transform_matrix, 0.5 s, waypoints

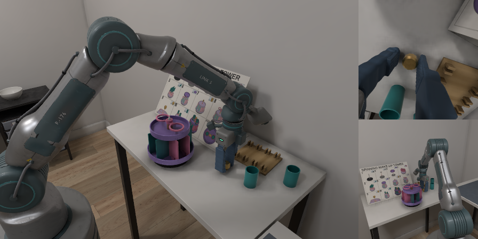R 613 -157 819, 0 1 -100, 98 20 0, 37. Base. Camera 98 -618 1370, 49 72 -49, 82 -57 -2
matrix: -0.203 0.979 -0.004 0.613 0.979 0.203 0.010 -0.157 0.011 -0.002 -1.000 0.819; gripper: 0.037
base: 0.000 0.000 0.000

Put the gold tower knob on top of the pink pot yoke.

matrix: -0.203 0.979 -0.004 0.613 0.979 0.203 0.010 -0.157 0.011 -0.002 -1.000 0.820; gripper: 0.000
